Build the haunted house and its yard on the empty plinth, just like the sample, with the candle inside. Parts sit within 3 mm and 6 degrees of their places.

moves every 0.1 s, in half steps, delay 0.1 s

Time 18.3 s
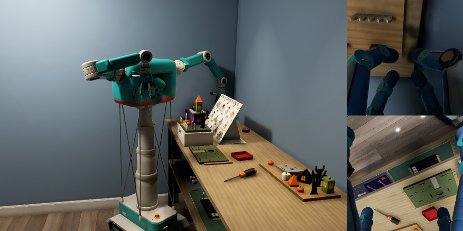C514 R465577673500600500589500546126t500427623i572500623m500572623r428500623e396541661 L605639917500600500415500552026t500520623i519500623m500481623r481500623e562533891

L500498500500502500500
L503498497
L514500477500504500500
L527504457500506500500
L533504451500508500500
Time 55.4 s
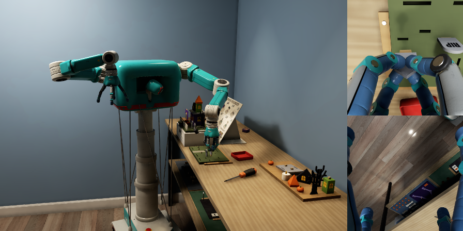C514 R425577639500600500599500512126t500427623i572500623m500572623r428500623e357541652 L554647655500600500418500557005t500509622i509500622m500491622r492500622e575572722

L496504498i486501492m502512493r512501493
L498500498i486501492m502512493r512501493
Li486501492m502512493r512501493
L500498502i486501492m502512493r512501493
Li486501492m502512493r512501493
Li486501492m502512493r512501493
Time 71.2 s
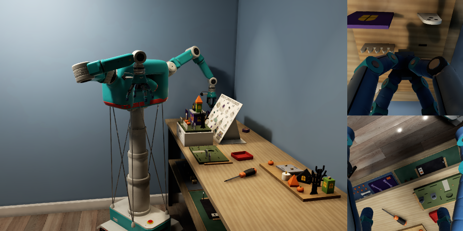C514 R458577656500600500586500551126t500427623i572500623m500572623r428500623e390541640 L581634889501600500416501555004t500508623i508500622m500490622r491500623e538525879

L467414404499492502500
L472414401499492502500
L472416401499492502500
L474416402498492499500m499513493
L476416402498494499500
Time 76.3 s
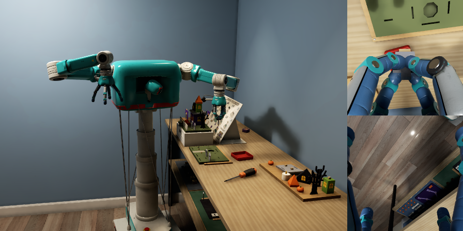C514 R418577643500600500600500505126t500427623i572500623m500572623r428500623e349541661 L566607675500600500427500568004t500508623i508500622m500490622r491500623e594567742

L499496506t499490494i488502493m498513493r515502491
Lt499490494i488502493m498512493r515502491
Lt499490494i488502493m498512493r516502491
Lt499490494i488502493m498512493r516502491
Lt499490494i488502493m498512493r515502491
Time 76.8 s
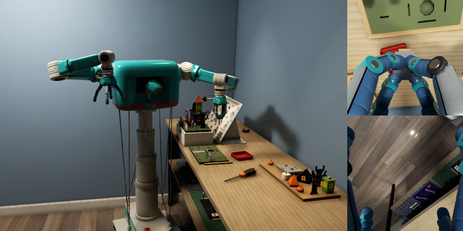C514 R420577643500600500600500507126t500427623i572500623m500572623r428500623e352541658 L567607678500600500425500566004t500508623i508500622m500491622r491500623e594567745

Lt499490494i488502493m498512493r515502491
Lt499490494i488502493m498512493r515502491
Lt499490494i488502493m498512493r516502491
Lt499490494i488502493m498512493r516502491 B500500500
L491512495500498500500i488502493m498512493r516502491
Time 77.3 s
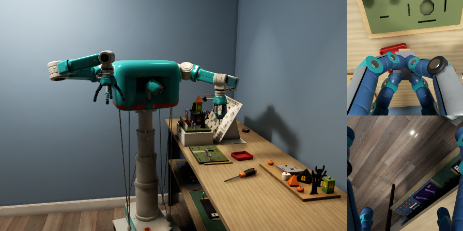C514 R420577643500600500600500507126t500427623i572500623m500572623r428500623e352541658 L567607678500600500425500566004t500508623i508500622m500491622r491500623e594567745

L481532483500496500500t499490495i488502493m498512493r516502491
L466554475500494500500i488502493m498512493r516502490
L452572465500492500500t499490494i488502493m498512493r516502490
R498498502 L444588454500492500500t499489494i488502493m498512493r516502491
L444594450500492500500t499489494i488502493m498512493r515502491
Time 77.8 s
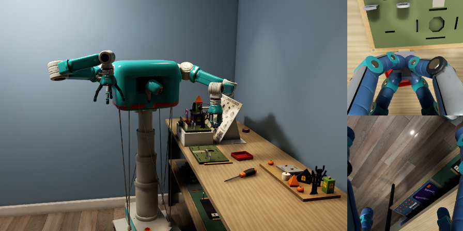C514 R420577643500600500600500508126t500427623i572500623m500572623r428500623e352541658 L559621671500600500422500562004t500508623i508500622m500491622r491500623e589574739

L447596458500492498500t499489494i488502493m498512493r515502491
L457590468498492498500t499489494i488502493m498512493r516502490
R501496504 L473572482498494500500t499489494i488502493m498512493r516502491
L491548493t499489494i488502493m498512493r516502491
R500498500 L498528500t499489494i488502493m498512493r516502491
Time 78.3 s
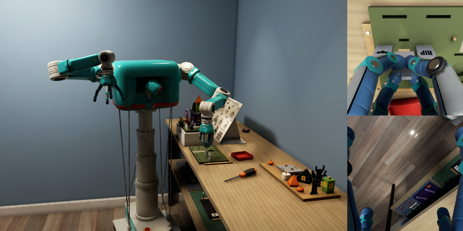C514 R420577643500600500600500507126t500427623i572500623m500572623r428500623e352541658 L548644662500600500418500557004t500508623i508500622m500491622r491500623e576586729

L498514502t499489494i488502493m498512493r516502490
L498504502t499489494i488502493m498512493r516502490
L500500500t499489494i488502493m498512493r516502490
Lt499489494i488502494m498512494r516502491
Lt499489494i488502494m498512494r516502491
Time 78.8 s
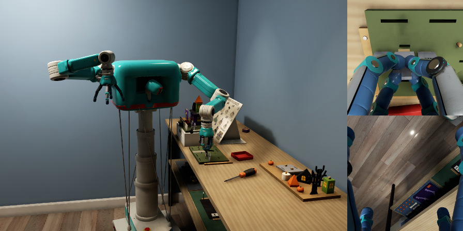C514 R420577643500600500600500507126t500427623i572500623m500572623r428500623e352541658 L548648662500600500418500557004t500508623i508500622m500491622r491500623e575589729

Lt499489494i488502493m498512494r516502491
Lt499489494i488502493m498512493r516502490
Lt499489494i488502493m498512493r516502490
L500500502502500498500t499489494i488502493m498512493r516502490
L500504502506500497500t499489494i488502493m498512494r516502491
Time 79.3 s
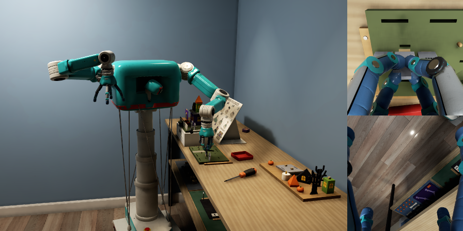C514 R420577643500600500600500507126t500427623i572500623m500572623r428500623e352541658 L548648662500600500418500557004t500508623i508500623m500491623r491500623e575589729

L498506500t499489494i488502493m498512494r516502491
L498508500t499489494i488503493m498512494r516502491
L498510502t499489494i488503493m498512493r516502491
L498510502t499489494i488503493m498512493r516502491
L500510502t499489494i488503493m498512493r516503491
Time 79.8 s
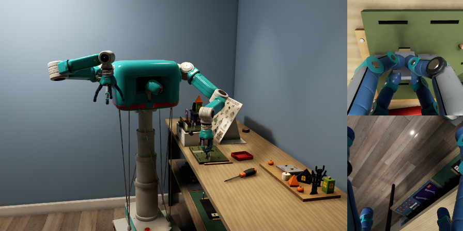C514 R420577643500600500600500507126t500427623i572500623m500572623r428500623e352541658 L548651662501600503418499557004t500508623i508500623m500491623r491500623e573589728

L500510502t499489494i488503493m498512493r516503490
L500508502t499489494i488503493m497512493r516503490
L500506500t499489494i488503493m497512493r516503490
Lt499489494i488503493m497512494r516503491
Lt499489494i488503493m498511494r516503491
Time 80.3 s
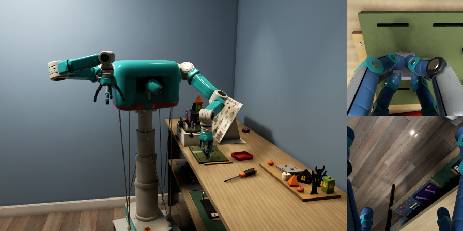C514 R420577643500600500600500507126t500427623i572500623m500572623r428500623e352541658 L548654662501600503418499557004t500508623i508500623m500491623r491500623e572590728

Lt499489494i488503493m498511494r516503491
Li488503493m497512493r516503490
Lt499490494i489503494m498511494r514502491
Lt500496498i495501498m499505498r507501497
Lt500501500i501500500m500499500r499500500
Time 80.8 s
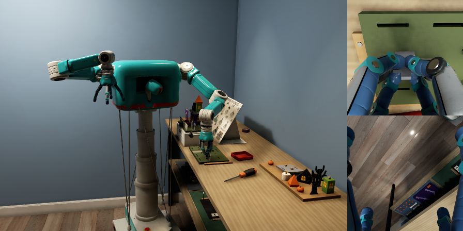C514 R420577643500600500600500507126t500427623i572500623m500572623r428500623e352541658 L548654661501600503418499557004t500508623i508500623m500491623r491500623e572590728

Lt500502500i502500500m500498500r498500500
Lt500503500i503500500m500497500r497500500
Lt500504500i504500500m500496500r497500500
Lt500508500i507500500m500493500r494500500
hold
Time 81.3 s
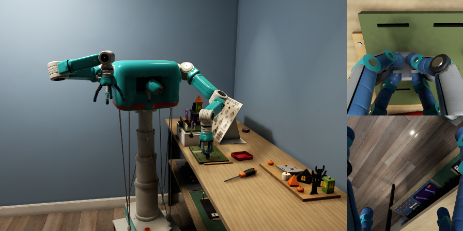C514 R420577643500600500600500507126t500427623i572500623m500572623r428500623e352541658 L548654661501600503418499557012t500512624i512500623m500487623r487500623e572590728

Lt500504499i504500500r497500499
Lm500495501r499500500
Lt500501500i502500500m500494501r498500500
L500482502t500509500i510500500m500484501r490500500
L500458502t500512500i513500500m500479500r487500500
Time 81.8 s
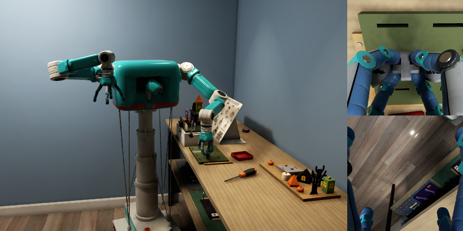C514 R420577643500600500600500507126t500427623i572500623m500572623r428500623e352541658 L548653662501600503418499557022t500518623i517500623m500482622r483500623e572590728

L500444500m500487500e515472496
L498444500m500497500
L498460502
L500480502m500503500
Lm500502500
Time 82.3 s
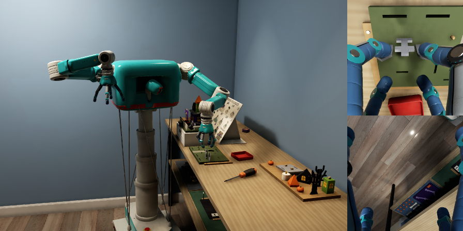C514 R420577643500600500600500507126t500427623i572500623m500572623r428500623e351541658 L548642662501600503418499557047t500529623i530500623m500469623r471500623e575585728

hold
hold
hold
B500500498
B500500489
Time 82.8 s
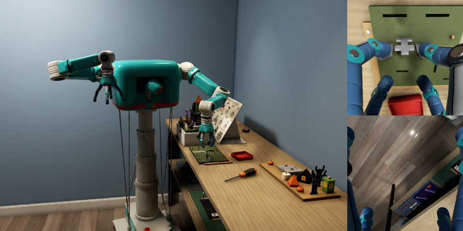C514 R420577643500600500600500507126t500427623i572500623m500572623r428500623e351541658 L548642662501600503418499557046t500529623i530500623m500470623r470500623e575585728

B500500475
L496496501 B500499467
B500498473
B502497486
L503500503 B511496485
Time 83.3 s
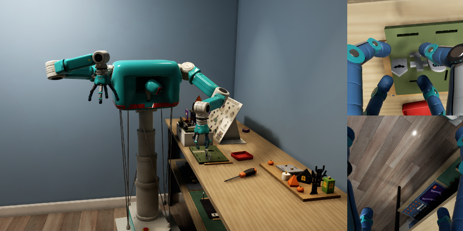C514 R411577646500600500600500500126t500427623i572500623m500572623r428500623e345541667 L541642655501600503423499563046t500529623i530500623m500470623r470500623e574585719

L500498502 B525495474
B538494468
B548495463
R503498497 B555495452
B558494448
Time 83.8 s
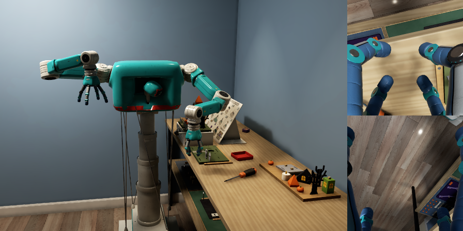C514 R398577637500600500599500483126t500427623i572500623m500572623r428500623e337541668 L527642623501600502434499576046t500529623i530500623m500470623r470500623e570585687

B556492453
R496500500 B551491461
B542490475
R503496505 B529489491
L503494508 B515488507
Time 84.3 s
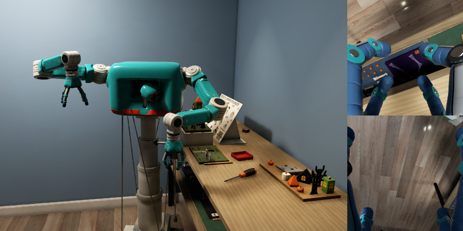C514 R379577625500600500592500461126t500427623i572500623m500572623r428500623e326541671 L502642584502600502453499588046t500529623i530500623m500470623r470500623e558585633

B508487521
L505496506 B511487517
B519488517
R496502491 B528489529
B537490541
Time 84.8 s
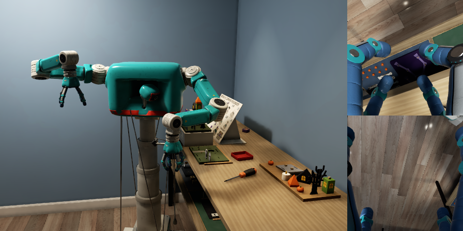C514 R379577619500600500592500462126t500427623i572500623m500572623r428500623e325541664 L502641578502600502452500588046t500529623i530500623m500470623r470500623e557585626

L504500499 B544492551
R502496503 B551494558
B558497562
L501500497 B563499564
B566501564
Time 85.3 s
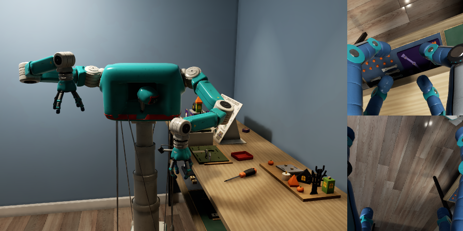C514 R387577584500600500596500472126t500427623i572500623m500572623r428500623e328541628 L514642557502600502443500582046t500529623i530500623m500470623r470500623e562585610

R502498499 L503498501 B569503562
B572505555
B571507549
B571508545
B570509536
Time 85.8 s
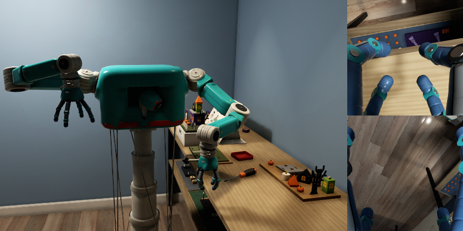C514 R411577533500600500600500493126t500427623i572500623m500572623r428500623e343541565 L541642533501600502427499569046t500529623i530500623m500470623r470500623e576585595

B567510525
R499498502 L498498500 B562510518
L498496500 B557511512
L496494503 B551511508
R497494507 B544512503
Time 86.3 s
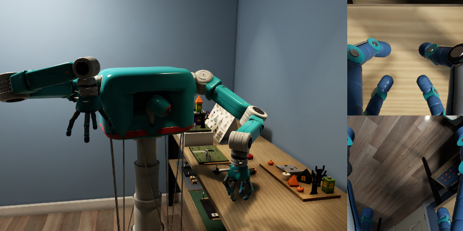C514 R438577492500600500600500509126t500427623i572500623m500572623r428500623e367541511 L566642513501600503417499556046t500529623i530500623m500470623r470500623e591585581

B537512499
L498496504 B530513494
B522513489
B514514485
hold
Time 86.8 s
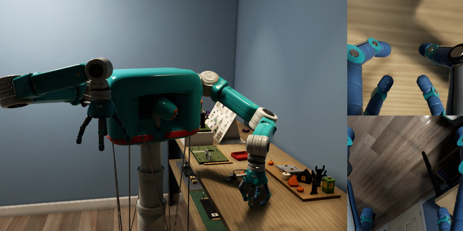C514 R450577476500600500599500514126t500427623i572500623m500572623r428500623e381541488 L577642504501600503414499551046t500529623i530500623m500470623r470500623e599585573

hold
hold
hold
hold
hold
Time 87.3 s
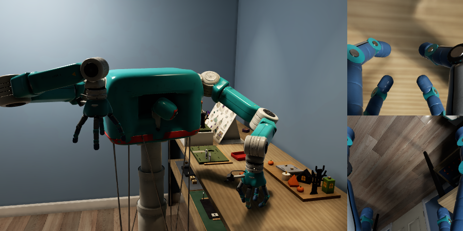C514 R447577477500600500599500511126t500427623i572500623m500572623r428500623e378541490 L574642501501600503416499554046t500529623i530500623m500470623r470500623e599585568

hold
hold
hold
hold
L513498525 B500500500
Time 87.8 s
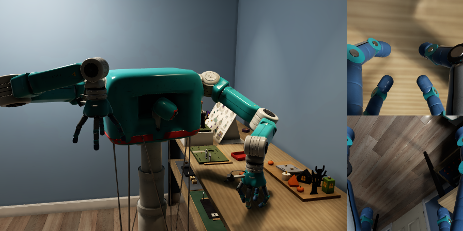C514 R447577477500600500599500511126t500427623i572500623m500572623r428500623e378541490 L574642501501600503416499554046t500529623i530500623m500470623r470500623e599585568

L530496551
L551496579
L563498593
L570500605
L569496611498500502500
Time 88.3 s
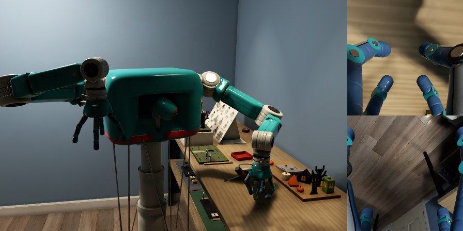C514 R447577477500600500599500511126t500427623i572500623m500572623r428500623e378541490 L586642519501600502416500554046t500529623i530500623m500470623r470500623e609585583

L570496615
L571498613
L571498611e527444610
L571498609
L571496611
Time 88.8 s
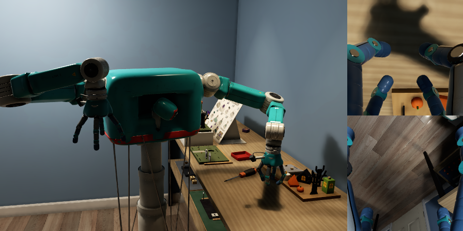C514 R447577477500600500599500511126t500427623i572500623m500572623r428500623e378541490 L606642549500600501416500554046t500529623i530500623m500470623r470500623e620575615

L571498613
L571498611498500500500
L573496608
L568496605
L564496599
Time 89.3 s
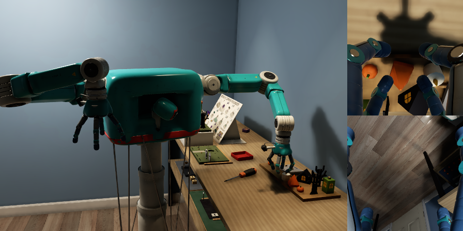C514 R447577477500600500599500511126t500427623i572500623m500572623r428500623e378541490 L626642578500600500416500554046t500529623i530500623m500470623r470500623e620553639

L551498579
L536498552
L517498526
L505498509500500500500
hold
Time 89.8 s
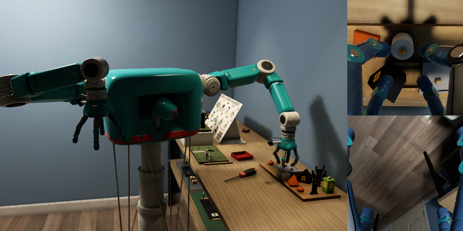C514 R447577477500600500599500511126t500427623i572500623m500572623r428500623e378541490 L636642593500600500416500554046t500529623i530500623m500470623r470500623e617540644

hold
hold
hold
L498498500
L498498498
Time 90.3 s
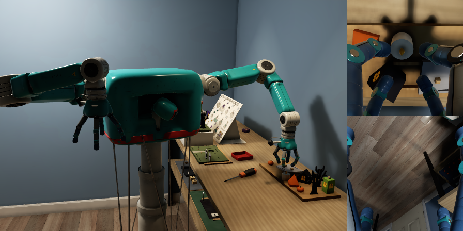C514 R447577477500600500599500511126t500427623i572500623m500572623r428500623e378541490 L636642594500600500416500554046t500529623i530500623m500470623r470500623e617539644

hold
hold
hold
L504512500
L508526499500498500500
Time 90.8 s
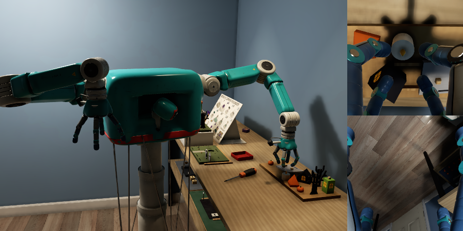C514 R447577477500600500599500511126t500427623i572500623m500572623r428500623e378541490 L636642593500600500416500554046t500529623i530500623m500470623r470500623e617540644

L508536499
L506542499500498500500
L502542500
L500538500
L500530500
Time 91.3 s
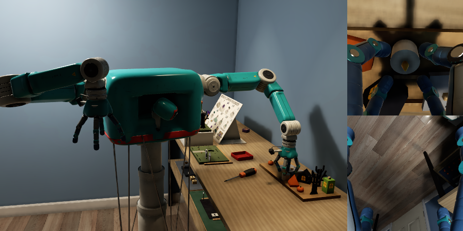C514 R447577477500600500599500511126t500427623i572500623m500572623r428500623e378541490 L637653593500600500415500553046t500529623i530500623m500470623r470500623e618551644

L500522502
L498510502
hold
hold
L500498500
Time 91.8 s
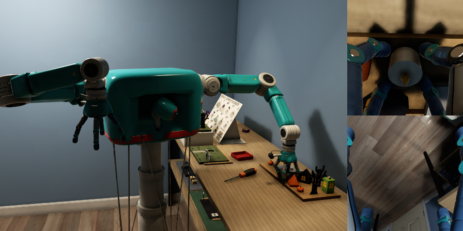C514 R447577477500600500599500511126t500427623i572500623m500572623r428500623e378541490 L637658593500600500415500553046t500529623i530500623m500470623r470500623e618556644

L500498500500498500500
L502496500500492500500
L502496502498488500500t500496500i496500500m500504500r504500500
Lr505500500
L500496502500498500500t500495500i495500500m500504500
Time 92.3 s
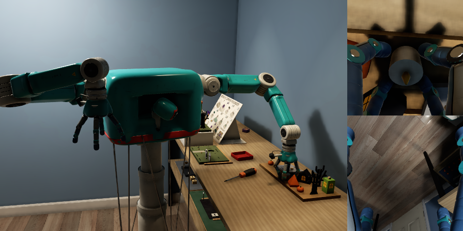C514 R447577477500600500599500511126t500427623i572500623m500572623r428500623e378541490 L638657593500600500412500548043t500528623i529500623m500471623r472500623e618556644

L500496500t500495500i495500500m500504500r505500500
Lt500496500i495500500m500504500r505500500
Lt500496500i495500500m500504500r505500500
Lt500499500i498500500m500502500r503500500
Lt500496499i495500498m500505498r506500498
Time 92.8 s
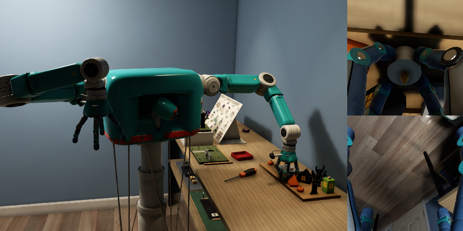C514 R447577477500600500599500511126t500427623i572500623m500572623r428500623e378541490 L638657593500600500412500548033t500522623i523500623m500476623r477500624e618555644

Lt500493497i489500495m500511496r511500495
Lt500490495i485500493m500515493r516500492
L498496500r515500493
L492478503m500514494
L483462508500498500500r514500494
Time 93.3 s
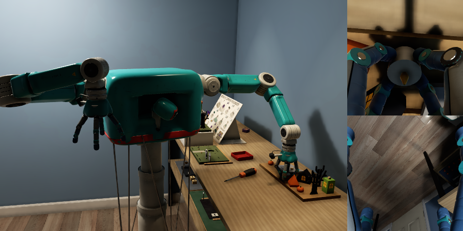C514 R447577477500600500599500511126t500427623i572500623m500572623r428500623e378541490 L637657593500600500412500548031t500521622i522500623m500477622r478500623e618555644

L458466517
L431478528500498500500
L410488539500496500500
L400492542
L415492534500498500500
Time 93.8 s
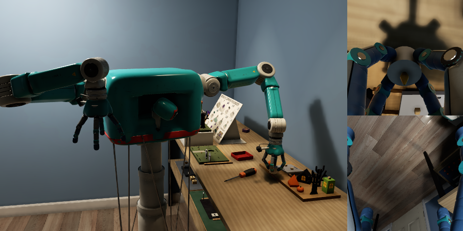C514 R447577477500600500599500511126t500427623i572500623m500572623r428500623e378541490 L621651599500600500411500545031t500521622i522500623m500477622r478500623e616542646

L442494523
L469498512500498502500
hold
hold
hold
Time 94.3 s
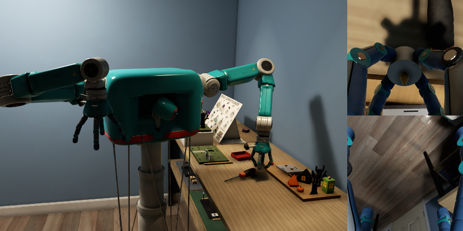C514 R447577477500600500599500511126t500427623i572500623m500572623r428500623e378541490 L610650604500600500410500544031t500521622i522500623m500477622r478500623e615538646

hold
hold
L502498502
hold
hold
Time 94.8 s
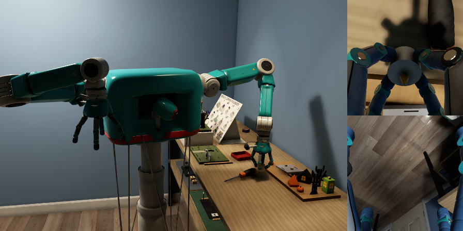C514 R447577477500600500599500511126t500427623i572500623m500572623r428500623e378541490 L610650604499600500410500544031t500521622i522500623m500477622r478500623e615538646

hold
B500500502
B501500509
B502500520
L500498502 B503500532
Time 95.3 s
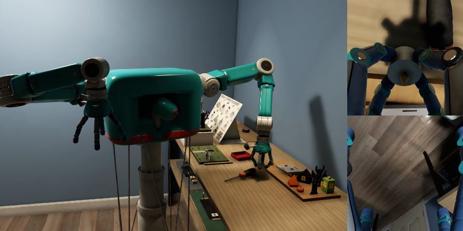C514 R448577476500600500599500513126t500427623i572500623m500572623r428500623e379541489 L610650605499600500410500543031t500521622i522500623m500477622r478500623e615538646

R502498502 L500498504 B504501542
L500498502 B505502550
B506503557
B507504563
L500498502 B507506566
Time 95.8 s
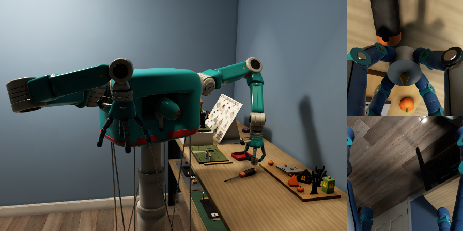C514 R470577470500600500595500530126t500427623i572500623m500572623r428500623e397541472 L606650626500600500403500526031t500521622i522500623m500477622r478500623e605537665

R502498500 L500498502 B507507568
B508509570
B509511573
B509513571
B510514569
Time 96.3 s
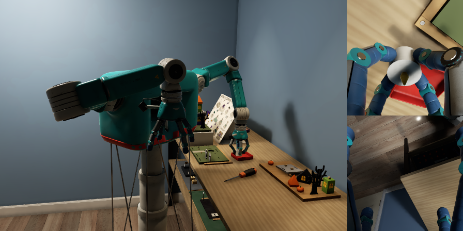C514 R507577468500600500583500556126t500427623i572500623m500572623r428500623e436541449 L592650657500600500400500498031t500521622i522500623m500477622r478500623e580537693

B510516567
B510518560
L503498499 B509520552
B508521544
B506523535
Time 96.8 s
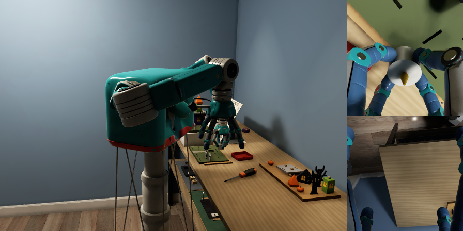C514 R543577476500600500563500578126t500427623i572500623m500572623r428500623e481541438 L571650681500600499405500469031t500521622i522500623m500477622r478500623e548537713

B505524528
B503526524
B502527515
R496496499 L500496500 B501527511
hold
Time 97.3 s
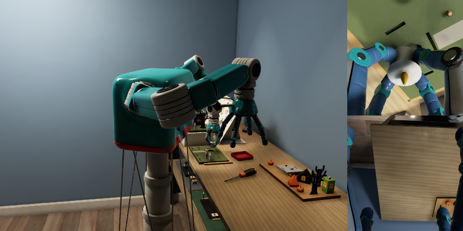C514 R559577482500600500553500585126t500427623i572500623m500572623r428500623e504541436 L561650689500600500409499458031t500521622i522500623m500477622r478500623e533537719

L500498500
R497498500 L500498500
hold
hold
hold
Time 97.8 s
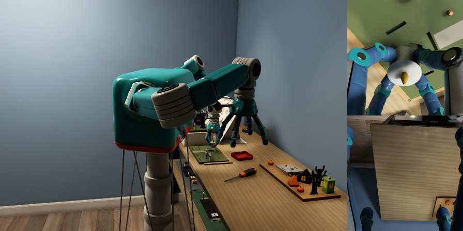C514 R558577482500600500554500584126t500427623i572500623m500572623r428500623e505541436 L562650688500600500409500458031t500521622i522500623m500477622r478500623e533537719

hold
L496498504 B500500500
L490498510
L493498510
R500498503 L486498512500498500500
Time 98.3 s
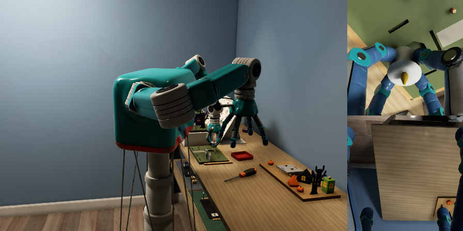C514 R558577481500600500554500584126t500427623i572500623m500572623r428500623e504541436 L563650689500600500409499459031t500521622i522500623m500477622r478500623e535536718

R499496504500498500500 L480498515500496500500
R500496503 L485500513
R500498500500500500500 L492504509
L497506506
R494498500 L499506504
